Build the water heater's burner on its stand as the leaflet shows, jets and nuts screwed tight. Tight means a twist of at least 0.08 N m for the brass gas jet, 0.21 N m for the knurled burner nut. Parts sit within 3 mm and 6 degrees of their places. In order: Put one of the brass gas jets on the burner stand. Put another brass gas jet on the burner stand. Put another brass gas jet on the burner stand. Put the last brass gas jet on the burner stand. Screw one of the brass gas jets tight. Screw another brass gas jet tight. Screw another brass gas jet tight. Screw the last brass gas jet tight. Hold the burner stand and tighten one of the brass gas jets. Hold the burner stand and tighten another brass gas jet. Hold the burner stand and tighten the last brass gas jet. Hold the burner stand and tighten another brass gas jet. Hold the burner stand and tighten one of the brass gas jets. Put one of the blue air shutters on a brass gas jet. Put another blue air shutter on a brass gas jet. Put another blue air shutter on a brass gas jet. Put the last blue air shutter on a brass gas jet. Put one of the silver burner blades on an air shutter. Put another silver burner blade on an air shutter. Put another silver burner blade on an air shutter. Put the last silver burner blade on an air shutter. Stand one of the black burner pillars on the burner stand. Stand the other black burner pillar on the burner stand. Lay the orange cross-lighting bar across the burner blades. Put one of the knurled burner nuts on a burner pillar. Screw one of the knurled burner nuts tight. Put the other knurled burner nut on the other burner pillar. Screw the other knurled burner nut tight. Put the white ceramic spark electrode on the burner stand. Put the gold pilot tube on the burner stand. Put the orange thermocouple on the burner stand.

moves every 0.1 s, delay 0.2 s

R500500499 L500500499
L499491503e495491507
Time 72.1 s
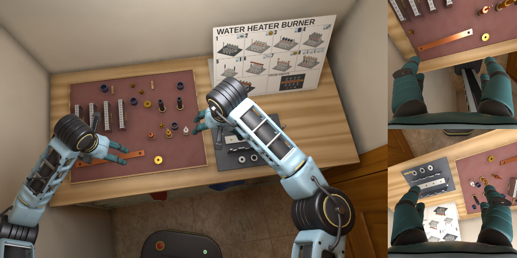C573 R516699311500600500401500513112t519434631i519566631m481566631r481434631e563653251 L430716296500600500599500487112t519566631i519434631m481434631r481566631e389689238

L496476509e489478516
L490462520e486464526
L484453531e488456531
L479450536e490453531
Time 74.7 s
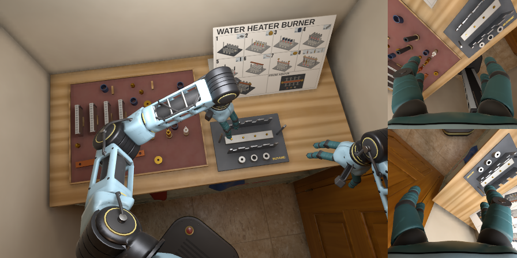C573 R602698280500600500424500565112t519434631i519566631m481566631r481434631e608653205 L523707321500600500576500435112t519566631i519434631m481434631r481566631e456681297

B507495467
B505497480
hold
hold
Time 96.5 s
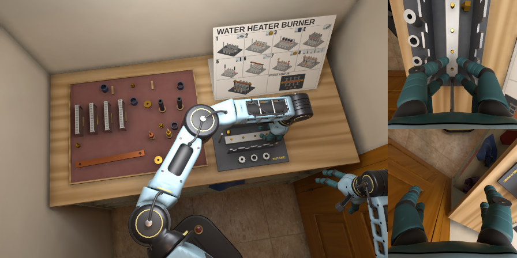C573 R615737270500600500432500573112t519434631i519566631m481566631r481434631e613691194 L565750325481598498486499599013t519515631i519485631m481486631r481514631e502683308

Lm500501500r500499500
Li500501500
Lt500499500
Lm500501500
hold
L499501500
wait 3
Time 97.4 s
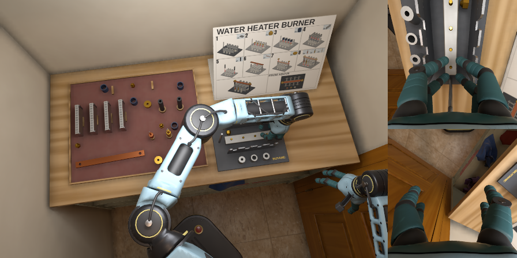C573 R615737270500600500431500573112t519434631i519566631m481566631r481434631e613691194 L565750326481598498486499599011t519513631i519486631m481486631r481514631e502684308

L503500498496500500500
L506499496493500499500
L506499496493500499500
hold
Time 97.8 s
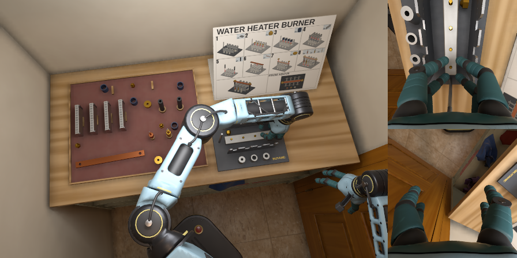C573 R614736270500600500432500573112t519434631i519566631m481566631r481434631e613691194 L565750326481598497486501599011t519513631i519486631m481486631r481514631e502684308

hold
hold
hold
L491492503501490499500t500509500i500492500m500491500r500508500
L483484506502479498500
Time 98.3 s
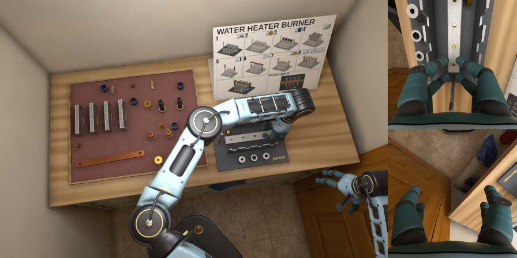C573 R614736270500600500431500573112t519434631i519566631m481566631r481434631e613691194 L567750325482598492486506599011t519513631i519486631m481487631r481514631e504684307

L474480509503467496500m500493500
L469484509503461496500e454490516
L466489509503458495500e452492515
L465493509503457496500e450493511
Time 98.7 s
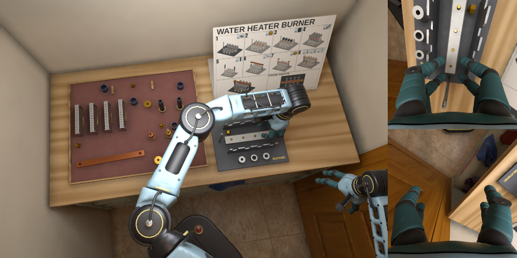C573 R615737270500600500431500573112t519434631i519566631m481566631r481434631e613691194 L563746327486599491469504595026t519522631i519479631m481479631r481520631e498683310

L464494509504456497500
L463495508505456498500
L462496507505456498500
L463498506506457499500
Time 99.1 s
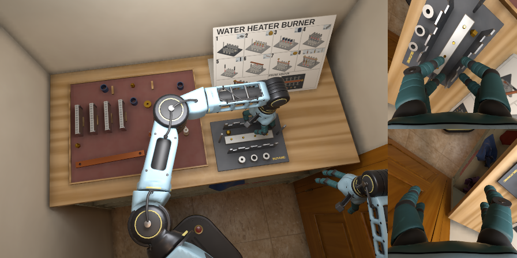C573 R615737270500600500432500573112t519434631i519566631m481566631r481434631e613691194 L552743330496599491429503570028t519522631i519478631m481478631r481522631e481680314

L463501505505457500500
L465505504505459501500
L471512503504465501500
L477517501503473501500
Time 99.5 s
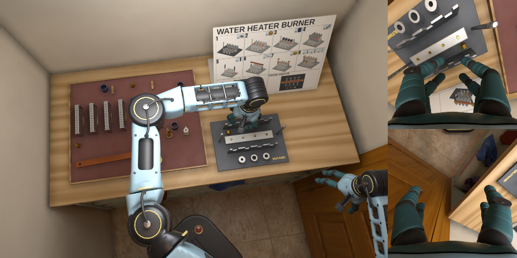C573 R614736270500600500431500573112t519434631i519566631m481566631r481434631e613691194 L540742332500600497404501528028t519522631i519478631m481478631r481522631e467680314

L486515500502484501500
L493510499501492500500
hold
L499501499
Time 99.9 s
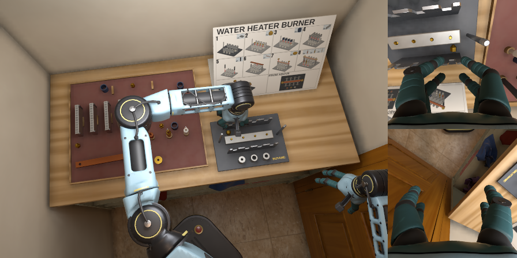C573 R614736270500600500432500573112t519434631i519566631m481566631r481434631e613691194 L532747333500600501400500493028t519522631i519478631m481478631r481522631e459681313

hold
hold
L500514499e504500501
L500528498
L500538498
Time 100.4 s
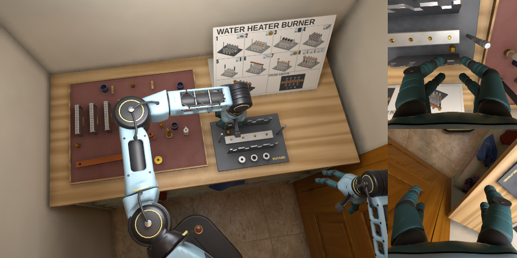C573 R614736270500600500431500573112t519434631i519566631m481566631r481434631e613691194 L531747333500600501400500492028t519522631i519478631m481478631r481522631e458681312

L499540498501500500500
L499534498
L499526499
L500515499
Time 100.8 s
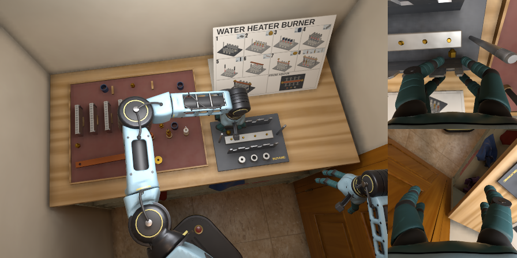C573 R614737270500600500431500573112t519434631i519566631m481566631r481434631e613691194 L532758333500600501400500492028t519522631i519478631m481478631r481522631e461684313

L500508499500500500500
hold
L499501499t500495500i500505500m500506500r500494500
hold
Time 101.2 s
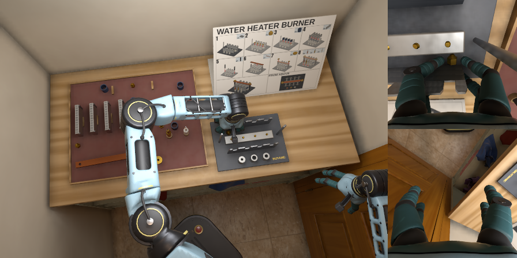C573 R614736270500600500431500573112t519434631i519566631m481566631r481434631e613691194 L532763333500600502400500492028t519522631i519478631m481478631r481522631e461685313

Lt500495500m500506500r500494500
Lt500495500i500505500m500505500r500495500
Lt500497500i500502500m500502500r500499500
Lt500496499i500506499m500506498r500494498
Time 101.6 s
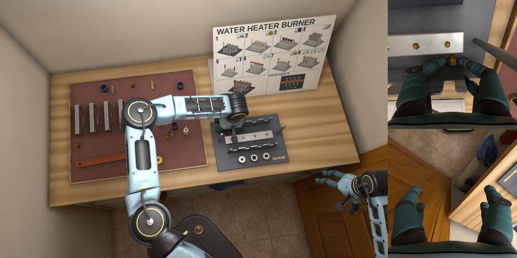C573 R614737270500600500432500573112t519434631i519566631m481566631r481434631e613691194 L531763333499600501400500492019t519518631i519483631m481484631r481516631e461685313

Lt500494498i500509497m500509497r500490497
Lr500491497
Lm500506498
Lt500495499r500497499
